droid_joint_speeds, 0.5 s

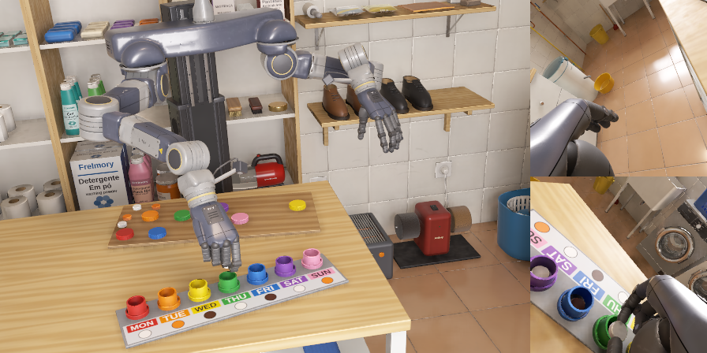R joints 35 91 -98 52 82 -49 23, 710 -276 45, -1 0 -100, 100 0 -1, 9, tips 18 29 107, 18 61 108, 7 45 63, -10 43 56, -22 41 51. L joints 71 75 -70 116 61 -85 37, 463 279 112, 0 0 -100, -100 1 0, 96, tips 15 12 123, 21 -106 124, 4 -106 125, -13 -107 122, -28 -104 102. Torso joints 540. Base. Camera 1666 -649 691, -82 41 -40, 47 88 -7

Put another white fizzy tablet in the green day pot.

[-0.08, -0.04, 0.02, -0.17, 0.04, 0.00, -0.09, 1.00, 0.000, 0.000, 0.000, 0.000, 0.000, 0.000, 0.000, 0.000, 0.000, 0.000, 0.000, 0.000, 0.000, 0.000, 0.000, 0.00, 0.00, 0.00, 0.00, 0.00, 0.00, 0.00, 0.00, 0.000, 0.000, 0.000, 0.000, 0.000, 0.000, 0.000, 0.000, 0.000, 0.000, 0.000, 0.000, 0.000, 0.000, 0.000, 0.000, 0.000, 0.000, 0.000]
